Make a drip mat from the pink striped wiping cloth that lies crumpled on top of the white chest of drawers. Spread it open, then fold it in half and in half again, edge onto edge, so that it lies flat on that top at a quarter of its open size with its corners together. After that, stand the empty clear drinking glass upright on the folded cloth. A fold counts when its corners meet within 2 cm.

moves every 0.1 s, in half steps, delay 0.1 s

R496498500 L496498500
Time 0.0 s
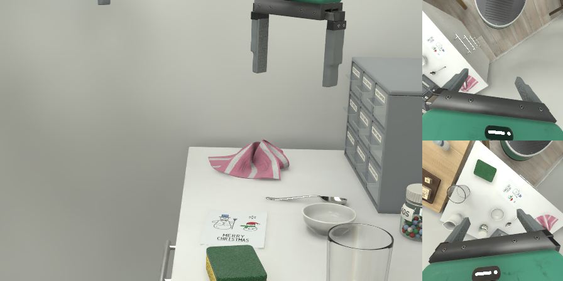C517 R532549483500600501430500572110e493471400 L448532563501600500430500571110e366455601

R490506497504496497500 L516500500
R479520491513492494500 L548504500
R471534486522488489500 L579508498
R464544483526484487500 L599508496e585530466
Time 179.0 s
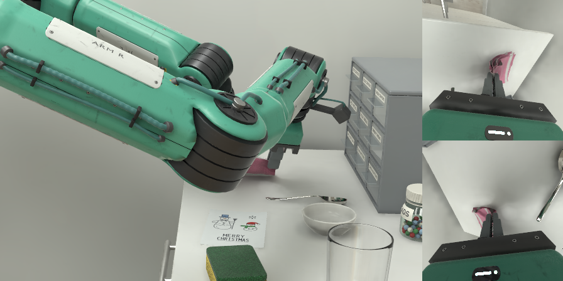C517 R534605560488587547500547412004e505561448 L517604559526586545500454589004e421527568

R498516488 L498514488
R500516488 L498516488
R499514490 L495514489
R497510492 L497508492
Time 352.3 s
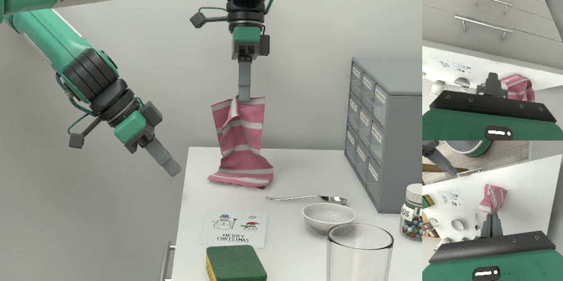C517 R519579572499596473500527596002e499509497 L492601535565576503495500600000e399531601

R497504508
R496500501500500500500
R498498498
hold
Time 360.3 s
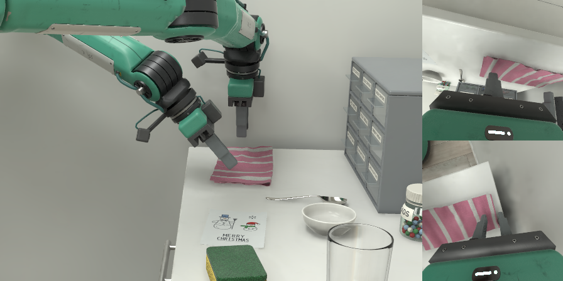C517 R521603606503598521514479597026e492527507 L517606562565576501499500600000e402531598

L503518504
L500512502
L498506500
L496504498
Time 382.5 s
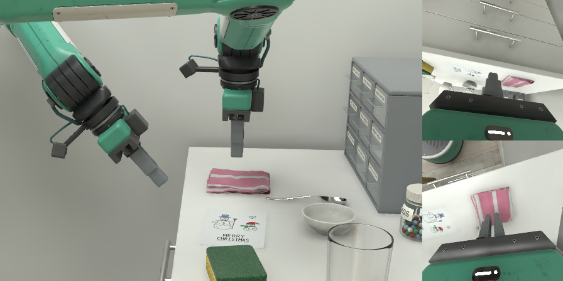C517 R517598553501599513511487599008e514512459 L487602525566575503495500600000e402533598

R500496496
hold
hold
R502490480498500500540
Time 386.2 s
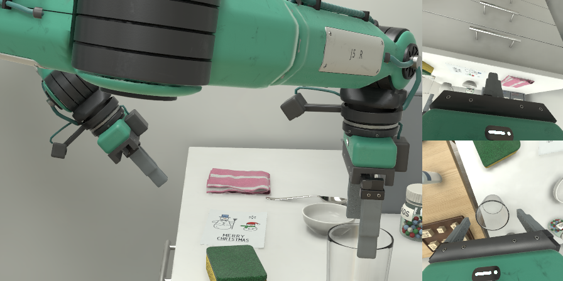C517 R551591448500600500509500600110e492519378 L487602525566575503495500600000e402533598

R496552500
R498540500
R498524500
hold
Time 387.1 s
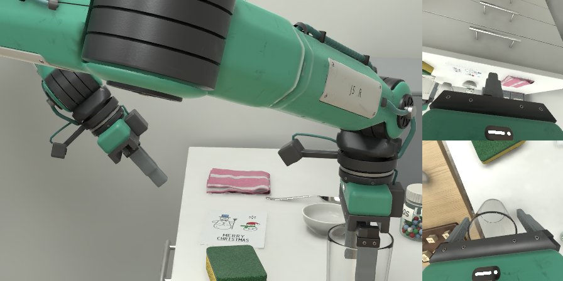C517 R551604448500600500509500600110e494519380 L487602525566575503495500600000e402533598

R498496500500500500460
R498498502500500500460
R498498500500500500490
R496498500500500500490
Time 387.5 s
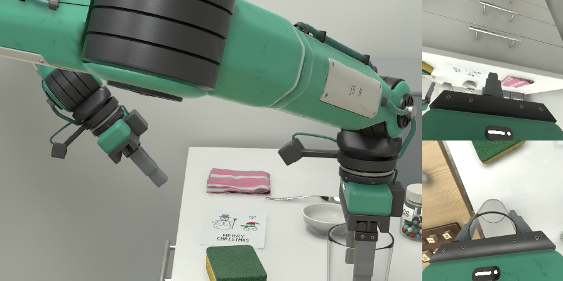C517 R551604448500600500509500600079e494519380 L487602525566575503495500600000e402533598

R496498500500500500490
hold
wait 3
R498478500
R498460504
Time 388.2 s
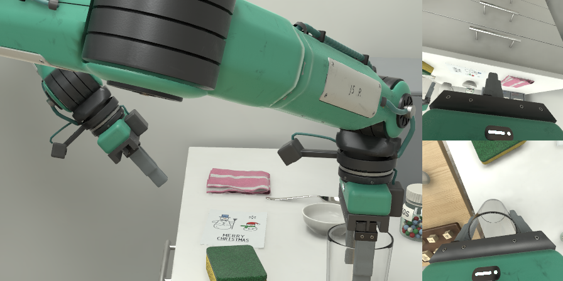C517 R551604448500600499509501600079e494519380 L487602526566575503495500600000e402533598

R489444523
R476440545e508488513
R465458570e521482529
R459484588e531482544
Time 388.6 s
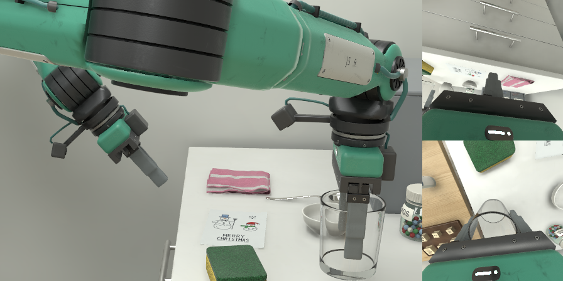C517 R548593454500600500509500600079e493518380 L487602525566575503495500600000e402533598

R454496595e537482555
R454496595e537484557
R452494593e538484565
R452496593e537480571
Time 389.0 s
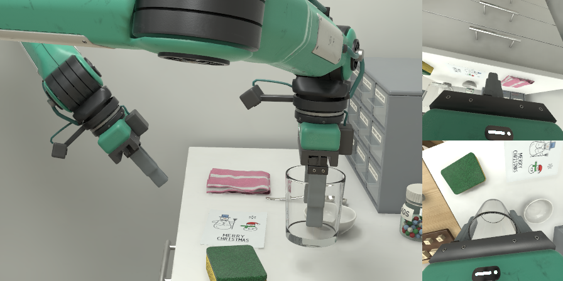C517 R539593475500600499509501600079e501514391 L487602526566575503495500600000e402533598

R454496595
R454496595
R456494595500500498500
R460496596
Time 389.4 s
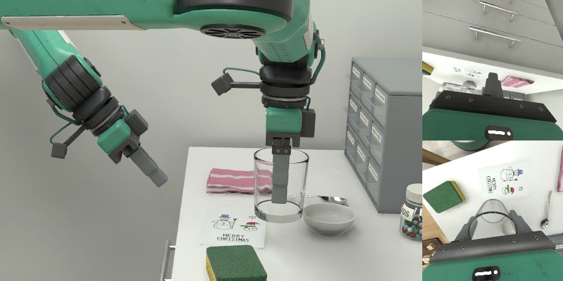C517 R529593495499600499509501600079e508511406 L487602526566575503495500600000e402533598

R469496599e526490598
R477496602e521486603
R483494603
R487494603
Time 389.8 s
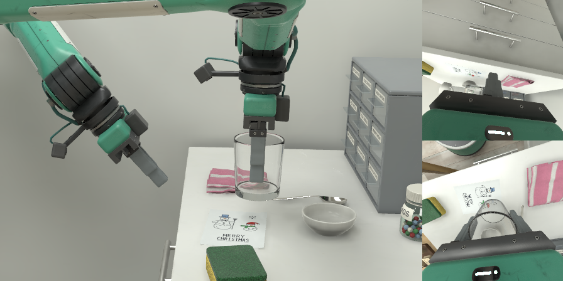C517 R523593517500600499509501600079e514508427 L487602526566575503495500600000e402533598

R487494603
R485496603
R485496603e493500604
R486498599
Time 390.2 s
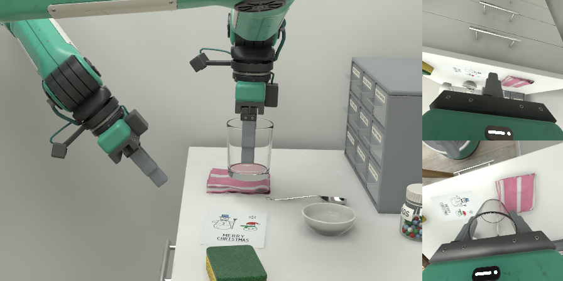C517 R520593540499600499509501600079e515509448 L487602525566575503495500600000e402533598

R490508583
R490524561
R494532532502500498500
R497530508
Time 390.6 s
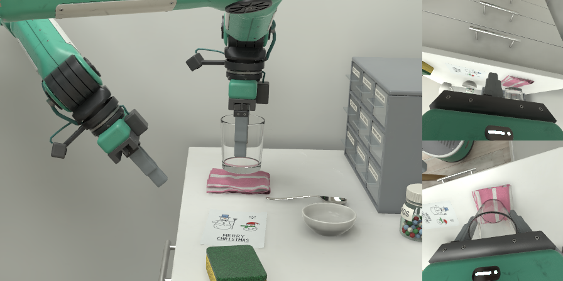C517 R518597556499600499509501600079e513511467 L487602526566575503495500600000e402533598

R498524498
R498518498
R498512500
R496506500
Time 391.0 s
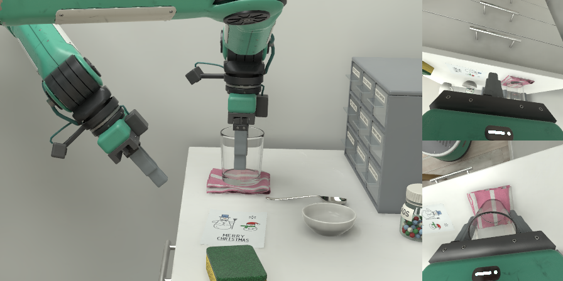C517 R518603556500600500509500600079e512515468 L487602525566575503495500600000e402533598

hold
hold
hold
R498500500500500500531
hold
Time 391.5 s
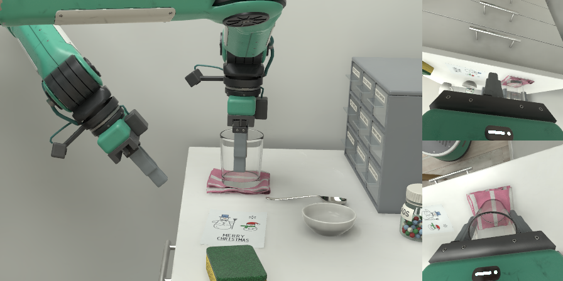C517 R518603556500600500509500600079e512515469 L487602526566575503495500600000e402533598

hold
hold
hold
hold
R498478500e498484504 L495494495500500500540
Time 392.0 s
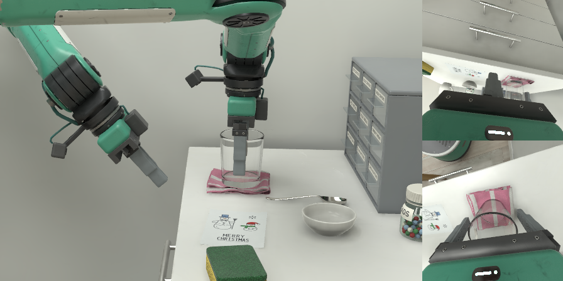C517 R518604556499600500509500600110e512516469 L487602525566575503495500600000e402533598

R498454500e498472500 L491490491500500500540
R496428500 L488486484500500500540
R496412498 L484484480500500500526
R496410483 L485484478
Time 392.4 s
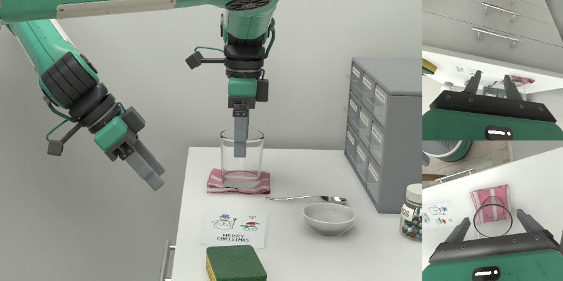C517 R518593556500600500509500600110e512510467 L485600523566575503495500600060e403533597

R496422465 L486484482
R497442441 L488486484
R496462421e507476424 L490488487
R495470409 L490488487
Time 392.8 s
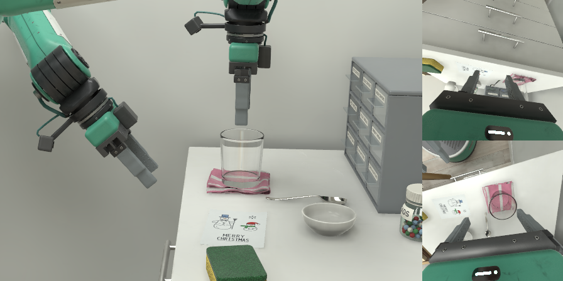C517 R518578547500600500509500600110e513503457 L483597519565576503495500600060e404531596

R495470409 L490488487
R495472411 L489490489
R497472415 L491490491
R496478433498500502500 L493490493
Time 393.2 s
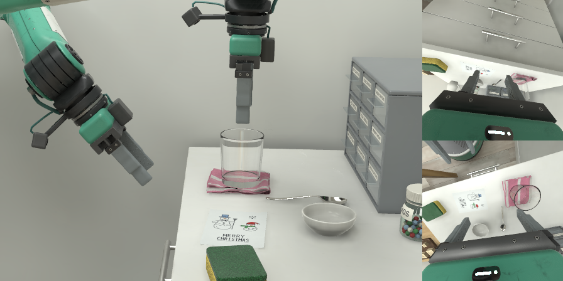C517 R518572527500600500509499600110e514500437 L481595517565576503495500600060e405530595

R496484455 L495492495
R497492479 L496496498
hold
hold
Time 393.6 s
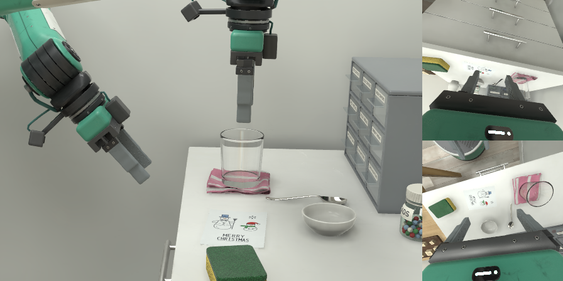C517 R518570519500600500509500600110e513500427 L480594515565576503495500600060e405530595

hold
L496498500
hold
hold
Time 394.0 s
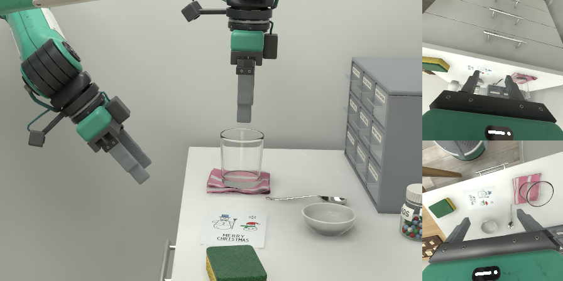C517 R518570519500600500509500600110e513500427 L480594515565576503495500600060e405530595

hold
hold
hold
hold
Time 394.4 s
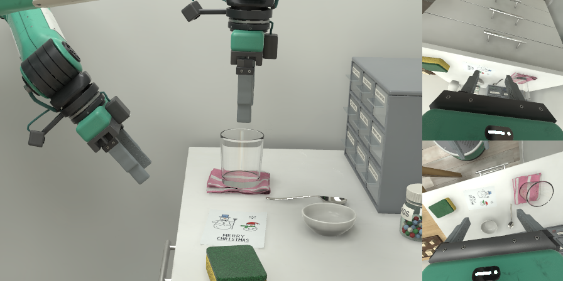C517 R518570519500600500509500600110e513500427 L480594516565576503495500600060e405530595

done
